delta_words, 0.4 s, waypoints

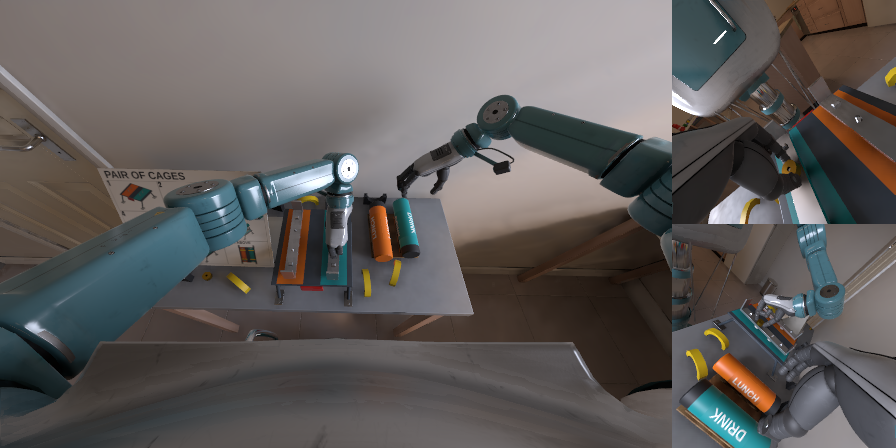R 222 455 398, 0 100 0, -100 0 -1, 64, tips 15 7 124, 24 86 125, 7 86 125. L -4 550 274, 0 100 0, -4 0 100, 8, tips 16 -31 124, 16 -64 125, 7 -45 63. Base. Head 0 57. Camera 1448, 0 84 54, 100 0 0

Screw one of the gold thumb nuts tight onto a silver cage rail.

R right 0 close 1t500500500i500500500m500500500 L near 1 tipaway 0 open 6t500506500i499495500m500500500 B500500500
